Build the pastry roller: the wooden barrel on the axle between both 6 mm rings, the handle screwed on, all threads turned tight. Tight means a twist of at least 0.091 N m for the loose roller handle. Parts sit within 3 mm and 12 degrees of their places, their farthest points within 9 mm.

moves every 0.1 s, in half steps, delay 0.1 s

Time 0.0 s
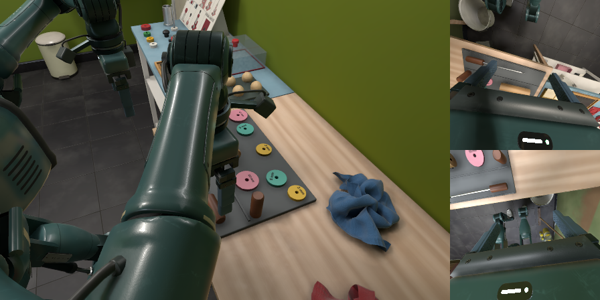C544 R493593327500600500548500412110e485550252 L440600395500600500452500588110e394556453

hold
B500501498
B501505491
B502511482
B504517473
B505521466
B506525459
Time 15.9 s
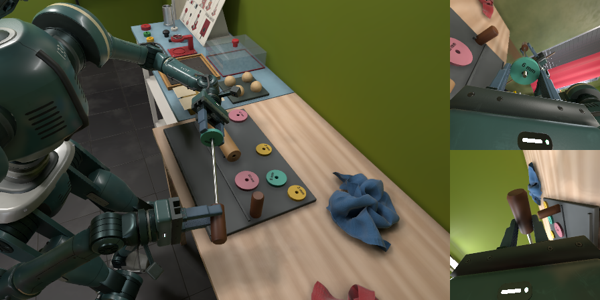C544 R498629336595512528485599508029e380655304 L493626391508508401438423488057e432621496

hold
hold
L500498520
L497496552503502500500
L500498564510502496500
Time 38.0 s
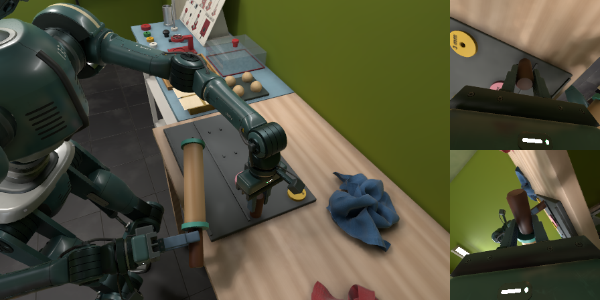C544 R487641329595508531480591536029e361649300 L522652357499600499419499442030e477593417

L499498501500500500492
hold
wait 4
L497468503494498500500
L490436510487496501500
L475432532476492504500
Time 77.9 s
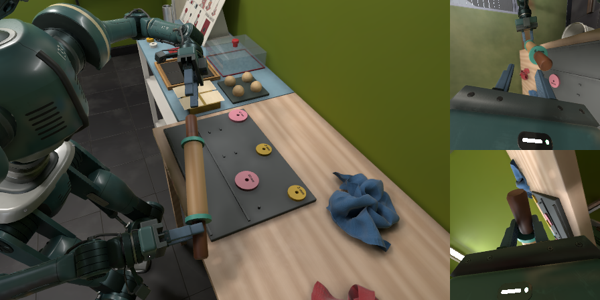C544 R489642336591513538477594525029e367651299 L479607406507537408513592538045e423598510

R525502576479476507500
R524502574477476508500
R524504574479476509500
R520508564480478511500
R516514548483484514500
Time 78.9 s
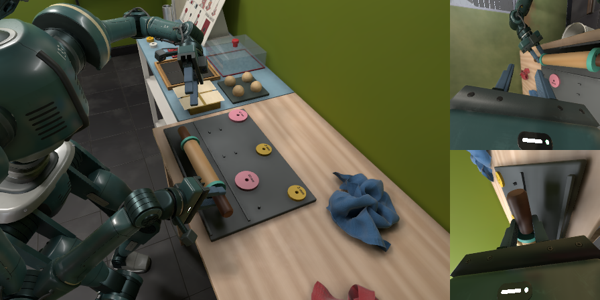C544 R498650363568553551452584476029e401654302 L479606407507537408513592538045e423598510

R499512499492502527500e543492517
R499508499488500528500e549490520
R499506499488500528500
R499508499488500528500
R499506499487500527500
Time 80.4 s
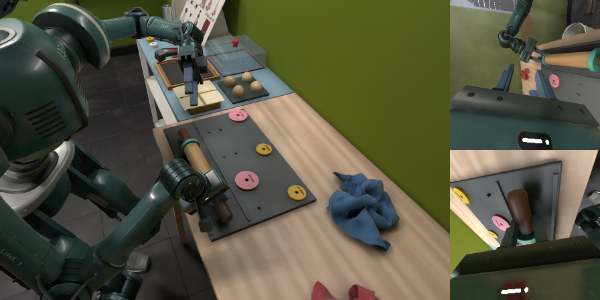C544 R497654363534586539420548464029e425646304 L479606407507537408513592538045e423598510

hold
hold
hold
R499496499
hold
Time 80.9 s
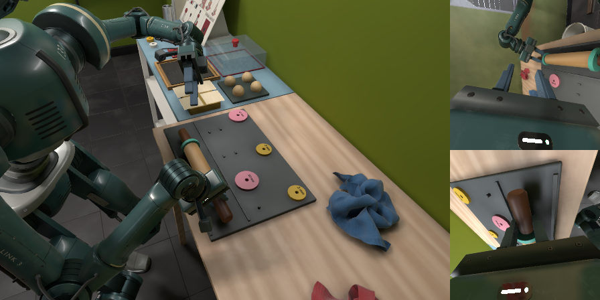C544 R497654363534586539420548464029e425646304 L479606407507537407513592538045e423598510

hold
hold
hold
R500500503500500500517
hold
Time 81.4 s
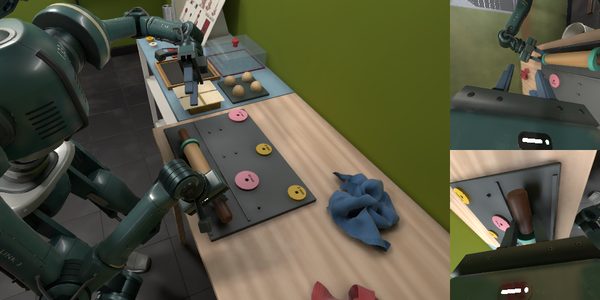C544 R497654362534586539420548464029e425646304 L479606407507537408513592538045e423598510

hold
hold
hold
hold
R497494494497500500500
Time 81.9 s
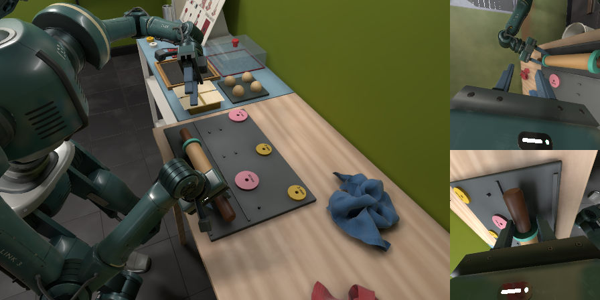C544 R497654363534586539420548464046e425646304 L479606407507537408513592538045e423598510

R492480488494500500500e513484476
R488466487496500498514e521474461
R488460487e522470457
R489448488e529464461
R490432490e539452460
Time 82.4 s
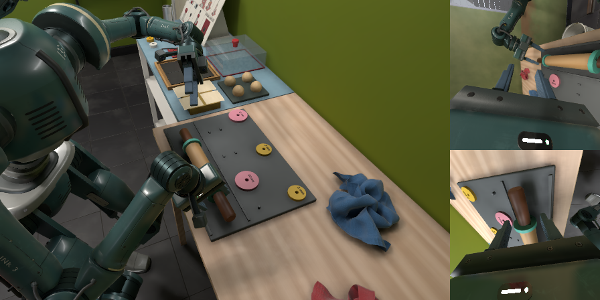C544 R495647360535586536420548463060e429641298 L479606407507537408513592538045e423598510

R493428493e543446461
R494436494e539448468
R496456496e525462479
R499480499e512482492
R500496500
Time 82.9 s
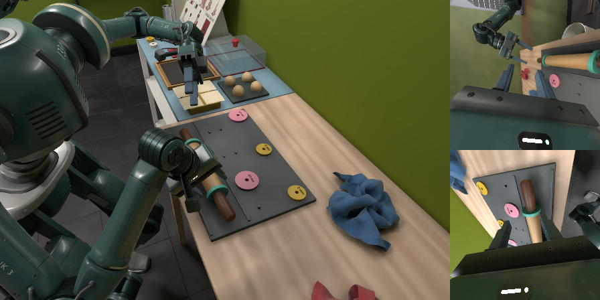C544 R493631358535586536420548463060e438629289 L479606407507537407513592538045e423598510

hold
hold
hold
hold
hold
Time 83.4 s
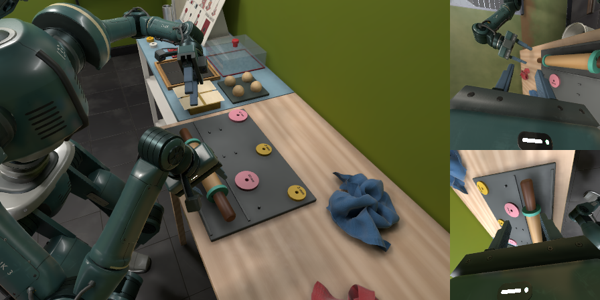C544 R493631358535586536420548463060e438629289 L479606407507537407513592538045e423598510

hold
hold
hold
hold
hold
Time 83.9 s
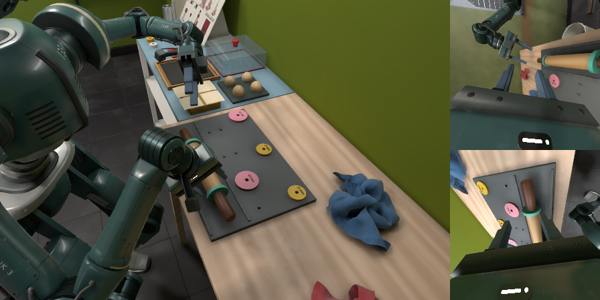C544 R493631358535586536420548463060e438629289 L479606407507537408513592538045e423598510

done
